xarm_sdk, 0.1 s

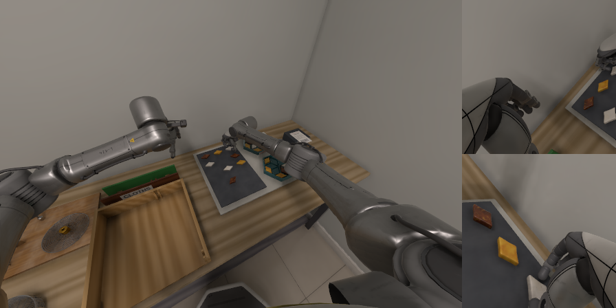R 832 -127 31, 0 0 -100, 78 63 0, 17, tips 16 27 122, 17 73 124, 7 47 80, -11 44 71. L 661 126 239, 0 0 -100, -100 0 0, 104, tips 9 10 133, 25 -112 135, 6 -113 135, -11 -113 131. Camera 139 -14 657, 71 -13 -69, -17 -98 0
right.set_servo_cartesian([831.9, -127.0, 31.3, -179.9, -0.1, 128.8])
right.set_gripper_position(139)
right.move_thumb(15.8, 27.0, 122.2)
right.move_index(17.4, 73.5, 124.1)
right.move_middle(7.0, 46.8, 80.0)
right.move_ring(-10.6, 43.6, 71.0)
left.set_servo_cartesian([661.1, 126.3, 238.8, 179.9, 0.1, -90.0])
left.set_gripper_position(850)
left.move_thumb(8.8, 9.9, 133.1)
left.move_index(24.9, -112.5, 134.8)
left.move_middle(6.5, -112.6, 135.3)
left.move_ring(-11.4, -113.3, 131.3)

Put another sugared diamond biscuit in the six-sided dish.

right.set_servo_cartesian([831.9, -127.4, 28.8, -179.9, 0.0, 128.8])
right.set_gripper_position(81)
right.move_thumb(16.8, 32.0, 122.2)
right.move_index(18.4, 67.5, 124.0)
right.move_middle(7.0, 46.9, 79.5)
right.move_ring(-10.6, 43.3, 70.5)
left.set_servo_cartesian([661.1, 126.6, 238.8, 180.0, 0.1, -90.0])
